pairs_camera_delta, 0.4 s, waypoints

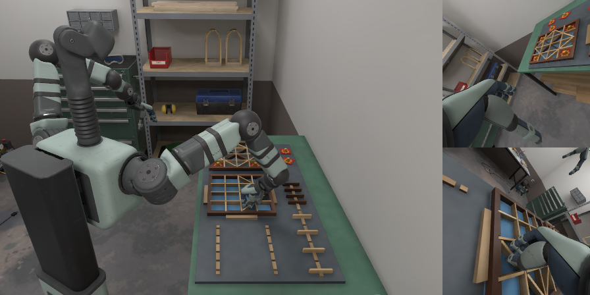R 106 229 1246, 3 85 52, -75 -33 58, 0, tips 12 32 105, 20 45 105, 4 45 105, -8 36 47. L -318 -101 1378, -1 88 48, -49 42 -76, 81, tips 13 10 103, 18 -89 104, 3 -89 105, -11 -90 102. Base. Camera 834, 1 -88 -48

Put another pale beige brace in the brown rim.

R: position x=+0 y=+3 z=+2 rotation rx=-0.3 ry=+0.0 rz=+0.1 grip=+1 thumb thumb_x=+0 thumb_y=-1 thumb_z=+0 index index_x=+0 index_y=+1 index_z=+0 middle middle_x=+0 middle_y=+1 middle_z=+0 ring ring_x=+0 ring_y=+0 ring_z=+0 | L: position x=+1 y=+0 z=+1 rotation rx=-0.1 ry=+0.0 rz=+0.0 | base forward=+0 left=+0 turn_left=+0.0
